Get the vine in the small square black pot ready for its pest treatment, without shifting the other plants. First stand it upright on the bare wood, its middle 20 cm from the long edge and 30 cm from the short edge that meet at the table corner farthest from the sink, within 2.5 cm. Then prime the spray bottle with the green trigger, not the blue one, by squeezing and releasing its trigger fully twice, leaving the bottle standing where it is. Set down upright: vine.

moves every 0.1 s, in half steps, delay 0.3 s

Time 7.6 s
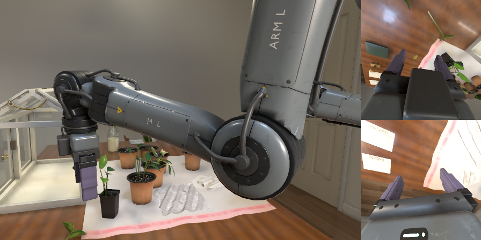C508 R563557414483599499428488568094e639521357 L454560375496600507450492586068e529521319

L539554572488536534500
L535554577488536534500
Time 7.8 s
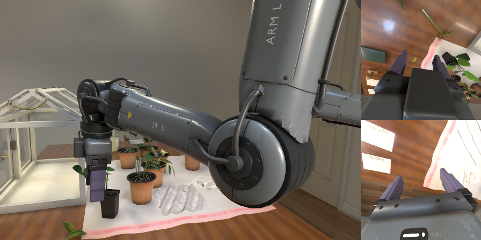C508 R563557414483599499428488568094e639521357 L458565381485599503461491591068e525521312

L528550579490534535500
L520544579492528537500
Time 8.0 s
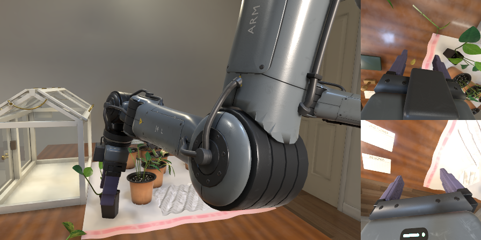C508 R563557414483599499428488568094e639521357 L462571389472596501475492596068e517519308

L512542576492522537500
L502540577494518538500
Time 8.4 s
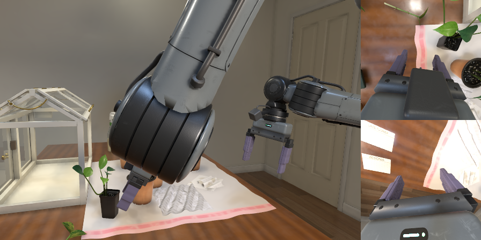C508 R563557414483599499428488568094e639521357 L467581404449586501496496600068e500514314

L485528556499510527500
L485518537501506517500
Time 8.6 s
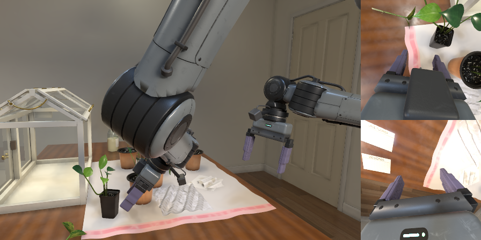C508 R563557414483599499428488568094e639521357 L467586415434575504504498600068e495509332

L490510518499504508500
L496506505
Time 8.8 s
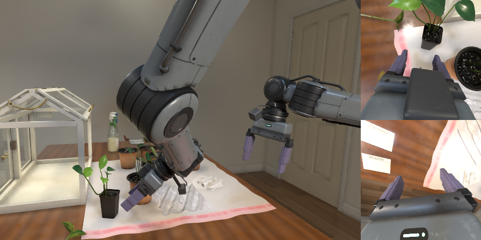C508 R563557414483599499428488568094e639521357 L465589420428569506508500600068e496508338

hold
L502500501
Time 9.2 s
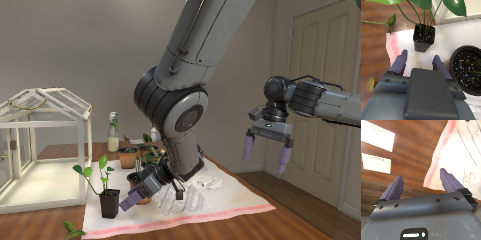C508 R563557414483599499428488568094e639521357 L463591424424564507510500600068e501507346

L492502499
L483506501
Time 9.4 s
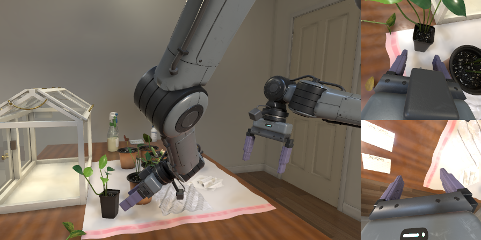C508 R563557414483599499428488568094e639521357 L464591424424565507510500600068e501507346

L472512503502502501500
L460514506
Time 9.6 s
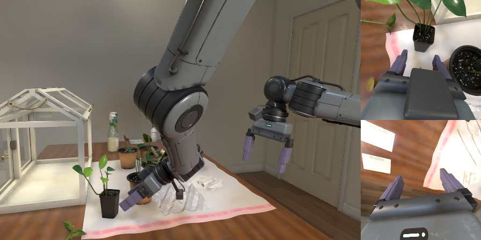C508 R563557414483599499428488568094e639521357 L463591424424565507510500600068e500507346

L452516505500502500500
L452518505
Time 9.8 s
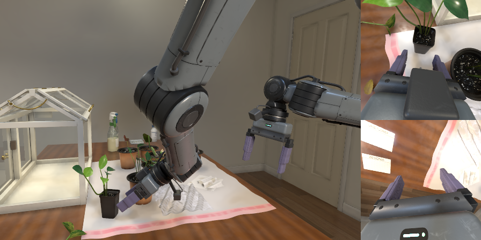C508 R563557414483599499428488568094e639521357 L460592424424564508510500599068e501507346

L460516506
L469512504
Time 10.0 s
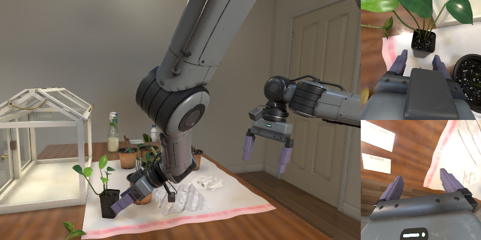C508 R563557414483599499428488568094e639521357 L456594425424564508511500599068e501507347

L478508501
L489504502
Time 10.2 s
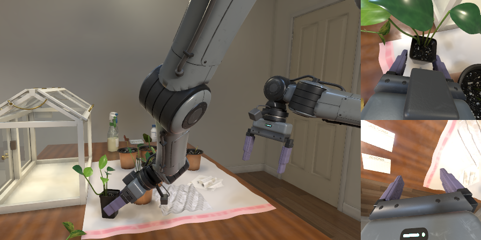C508 R563557414483599499428488568094e639521357 L450596425424564509511500599068e503506351

hold
hold
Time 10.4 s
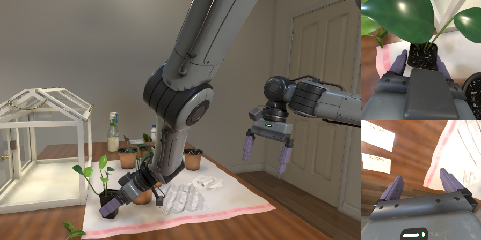C508 R563557414483599499428488568094e639521357 L447597425424564509511500599068e504506353

L501500498500500500468
hold
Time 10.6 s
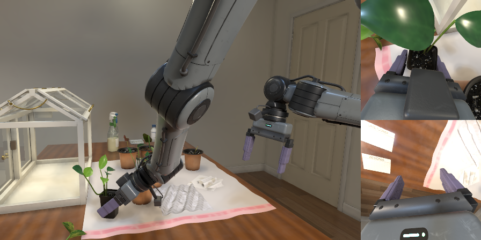C508 R563557414483599499428488568094e639521357 L446597426424564509511500599068e504505353

hold
hold
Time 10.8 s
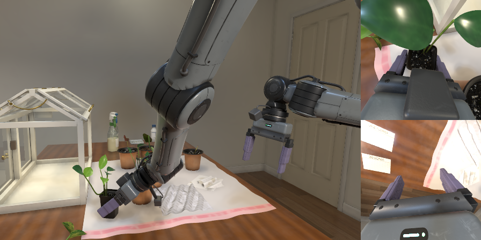C508 R563557414483599499428488568094e639521357 L447597426424564509511500599068e504505353

hold
hold
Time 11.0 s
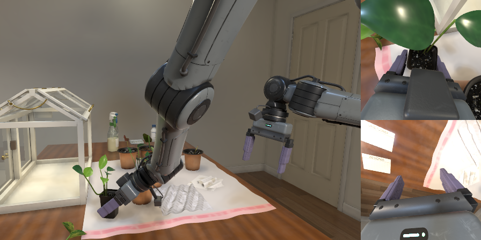C508 R563557414483599499428488568094e639521357 L447597426424564509511500599068e504505353

hold
hold
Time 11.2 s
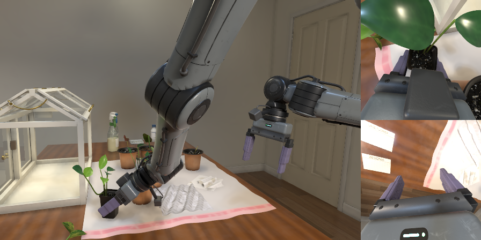C508 R563557414483599499428488568094e639521357 L447597426424564509511500599052e504505353

L501494498
L500488494
L502480482
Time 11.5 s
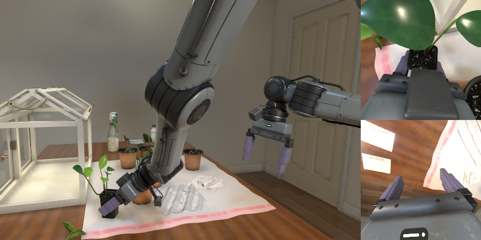C508 R563557414483599499428488568094e639521357 L447597426424564509511500599051e504505353

L505470472
L507458467
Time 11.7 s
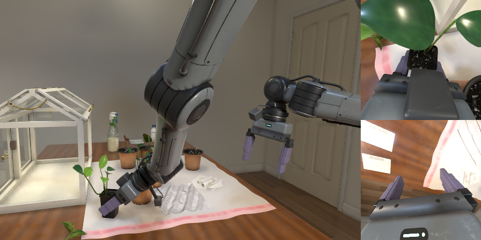C508 R563557414483599499428488568094e639521357 L447597426424564509511500599051e503506352

L510446465
L515432473
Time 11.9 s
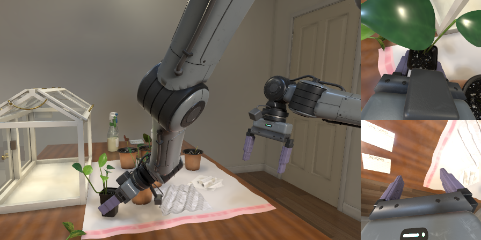C508 R563557414483599499428488568094e639521357 L447594423424564509511500599051e498507344

L518418483
L520410490
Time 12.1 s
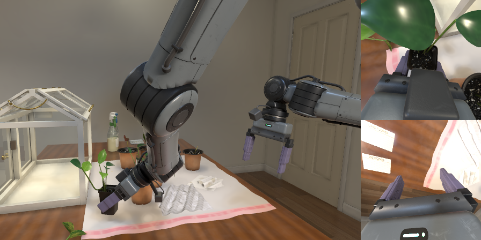C508 R563557414483599499428488568094e639521357 L448590420424565509511500599051e495506340

L522408492
L524408498
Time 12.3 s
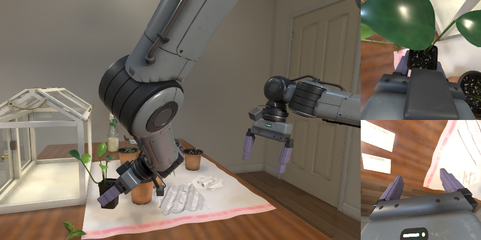C508 R563557414483599499428488568094e639521357 L450583417424565509512500599051e489505334

L529408501
L534410505
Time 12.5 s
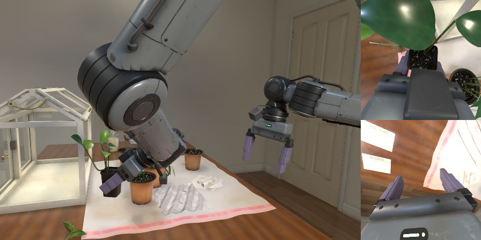C508 R563557414483599499428488568094e639521357 L452573415424565509512500599051e484502330

L536412506
L535418508
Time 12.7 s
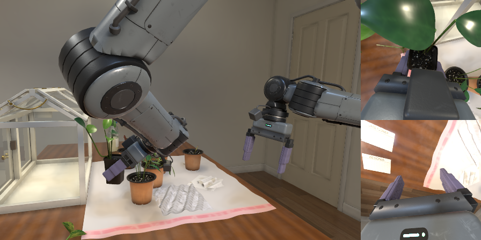C508 R563557414483599499428488568094e639521357 L455562415424565509512500599051e478497330

L532426506
L523446506e489480509
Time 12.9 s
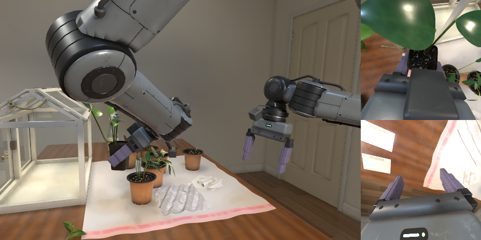C508 R563557414483599499428488568094e639521357 L460550415424565509512500599051e472489332

L513466504
L508484503
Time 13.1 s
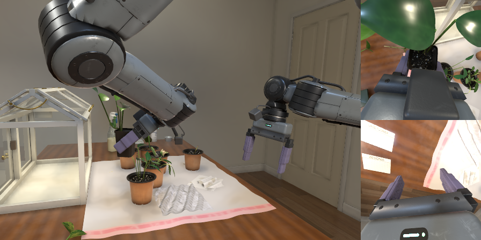C508 R563557414483599499428488568094e639521357 L463543416424565509512500599051e470487333

hold
hold
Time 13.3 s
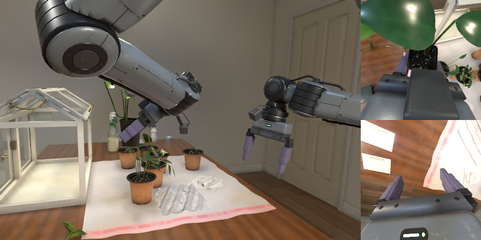C508 R563557414483599499428488568094e639520357 L466536416424564509511500599051e469484334

hold
B501500500
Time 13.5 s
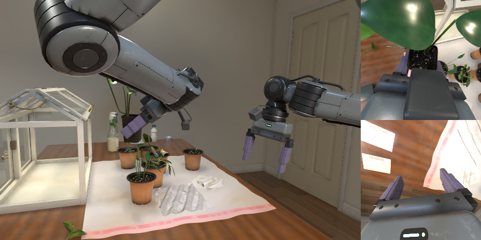C508 R563557414483599499428488568094e639520357 L467535416424564509511500599051e469484334

B505500498
B511501496
L499498504 B518502495
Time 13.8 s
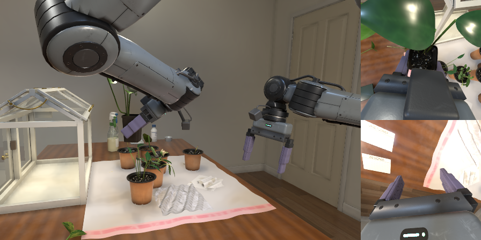C508 R563557414483599499428488568094e639520357 L467535416424564509511500599051e469484334

B524502493
B529502491
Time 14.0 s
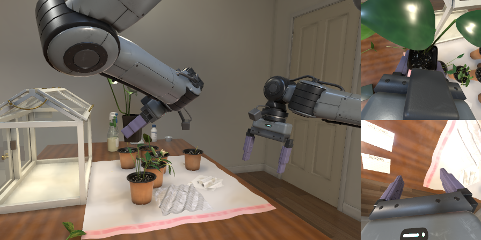C508 R563557416483599499428488569094e639520359 L467535419424564509512500599051e468484337

B534502489
B539502488
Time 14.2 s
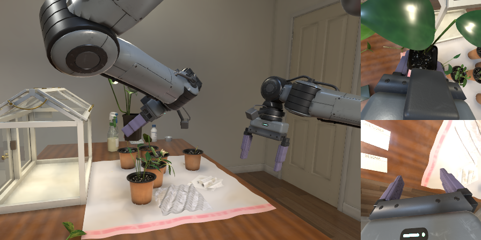C508 R562557420483599499429488569094e638520361 L465535423424564510513500599051e467484340

B544503486
B549503485
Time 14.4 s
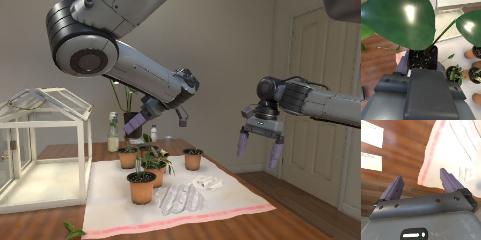C508 R561557429483599500430488570094e635520369 L464535434424564511515500599051e464484353

B553503483
B556504482
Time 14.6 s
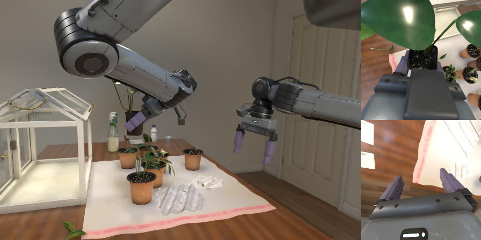C508 R560557436483599500431488571094e634520373 L463535443424564512516500599051e462484358

B560504481
B563504480
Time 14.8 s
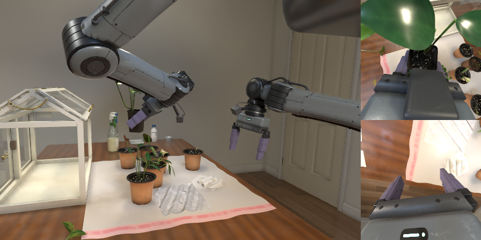C508 R558557451483599501433488574094e629520388 L462535461425564515519500598051e458484379

B566504480
B568504479
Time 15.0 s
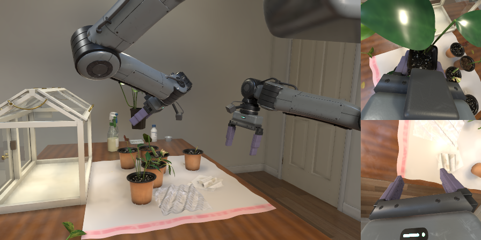C508 R557557464483599501436488576094e626520399 L461535477425564517522500598051e454484396

B569504478
B570504478
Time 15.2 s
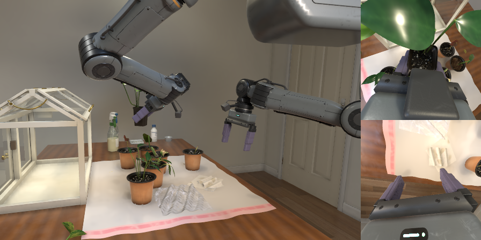C508 R556557479483599502438488578094e623520412 L460535495426564519525500597051e451484414

B571504478
B571504478
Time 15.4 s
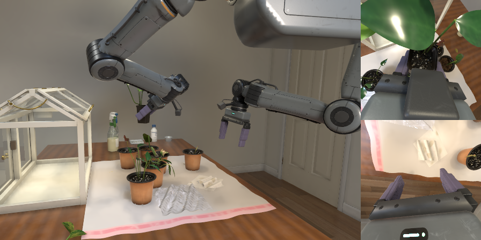C508 R555557491483599502440488579094e622520419 L460535509426564521528500596051e450484424

B571504477
B570504478
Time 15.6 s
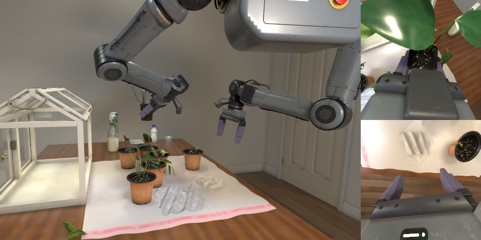C508 R555557507483599503443488581094e619520433 L461535529427564524531500595051e448484443

B569504478
B567504479
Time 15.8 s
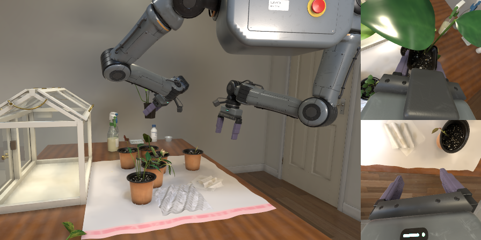C508 R556557528483599503446488584094e616520454 L463535553428564527535500594051e445484474

B565504480
B562504481
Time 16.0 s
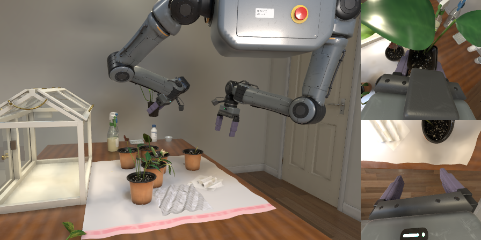C508 R558557544484599504449488585094e615520468 L465535573429564529538500592051e445484493

B559504481
B556503482
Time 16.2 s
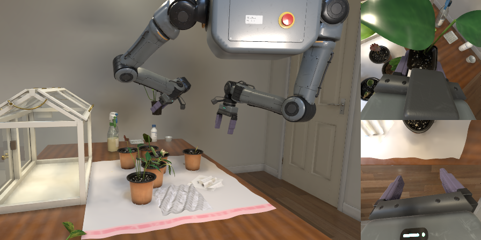C508 R559557559484599504452488587094e614520481 L468535590430564532541500591051e445484512

B552503484
B547503485
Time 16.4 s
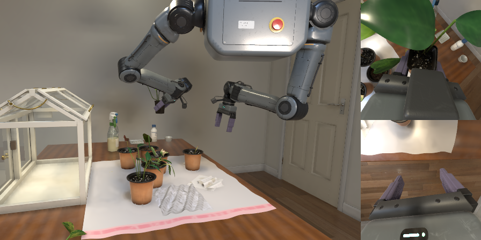C508 R561557569484599505454488588094e614520487 L470535603431564533543500590051e445484520

B542503487
B537503488
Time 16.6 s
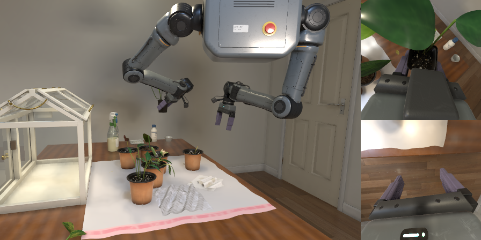C508 R563557581484599505456488589094e614520498 L473535618432564535546500589051e446484536

B533502490
B527502492
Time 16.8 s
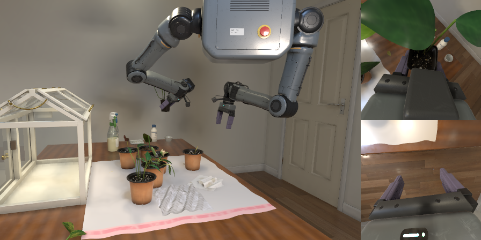C508 R565557594484599506459488590094e614520512 L477535632433564537548500588051e448484556

B521502493
B516501495
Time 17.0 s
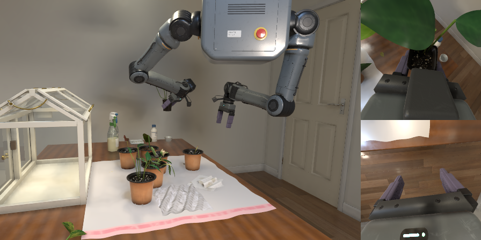C508 R566557600484599506460488591094e614520515 L478535639433564538549500587051e448484561

B510500497
B504500499
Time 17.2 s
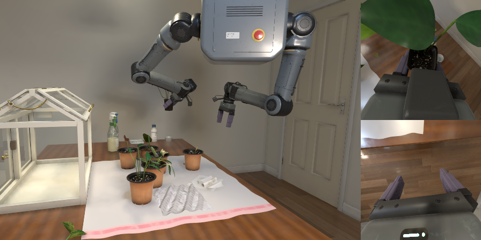C508 R568557605484599506461488591094e614520521 L480535646434564539550500586051e449484569

hold
hold
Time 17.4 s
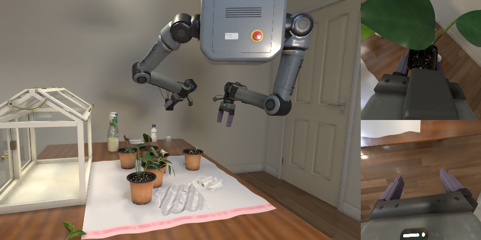C508 R569557609484599506462488592094e615520525 L481535650434564539551500586051e450484574

hold
hold
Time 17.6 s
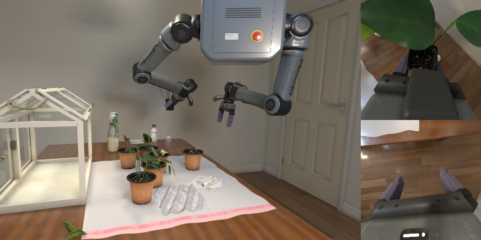C508 R569557609484599506462488592094e615520525 L481535650434564539551500586051e450484575

L499514496
L499532491
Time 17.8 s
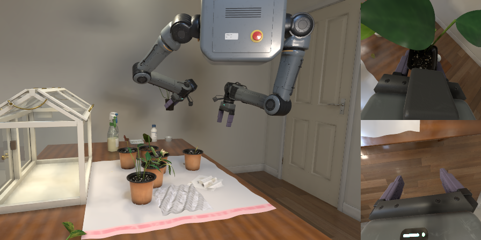C508 R568557608484599506462488592094e615520525 L481535650434564539551500586051e450484574

L498556482500502500500
L496578475
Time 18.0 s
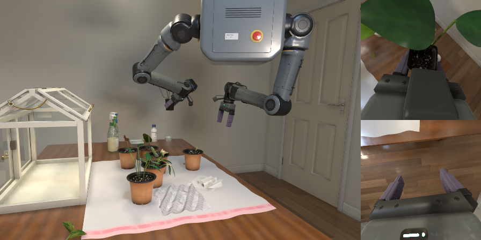C508 R568557609484599506462488592094e615520525 L481536650434564539551500586051e450484574

L494594468
L494602466
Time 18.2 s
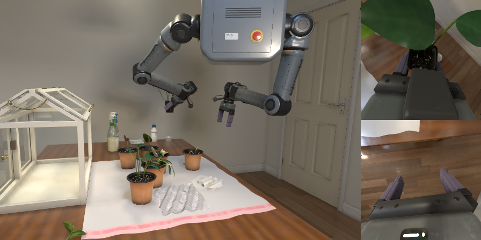C508 R569557609484599506462488592094e615520525 L481542648434564539551500586051e450486573

L494606466500498500500
L494606466
